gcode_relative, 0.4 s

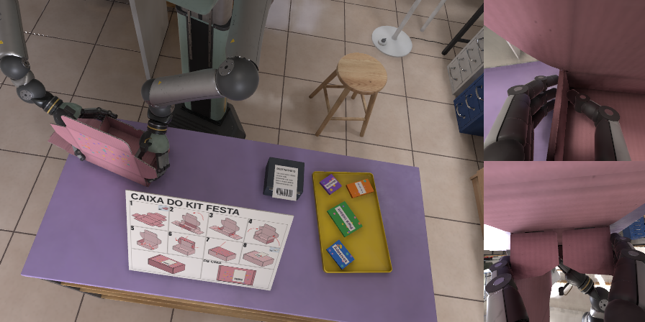R 528 -73 865, -2 84 -54, -100 -3 0, 126, tips 0 -90 136, 23 76 145, 0 79 144, -23 82 140. L 573 140 862, 69 11 -71, 9 -99 -7, 11, tips 0 12 141, 23 -16 146, 0 -17 146, -23 -16 146. Base. Camera 907 504 1899, -44 -10 -89, -41 91 10

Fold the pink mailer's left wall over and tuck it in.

T2 G91 G1 X-0.5 Y1.0 Z-0.9 A-0.8 B-0.1 C-0.7 S15.5
T2 M100 (thumb) 0.0 7.8 3.9
T2 M100 (index) 0.0 3.6 1.0
T2 M100 (middle) 0.0 3.0 1.1
T2 M100 (ring) 0.0 4.5 0.5
